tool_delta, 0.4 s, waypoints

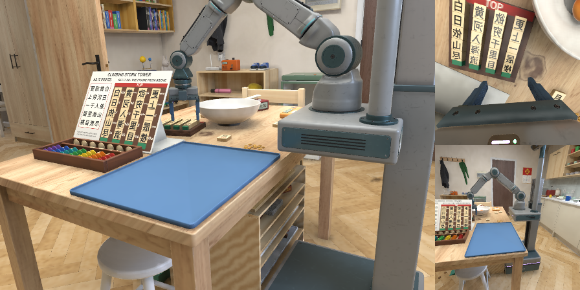R -141 258 1291, -1 100 4, 100 1 1, 88. Base. Camera 334, -1 28 96, 100 5 0

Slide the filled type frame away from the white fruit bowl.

R496508515502504452500 B500500500
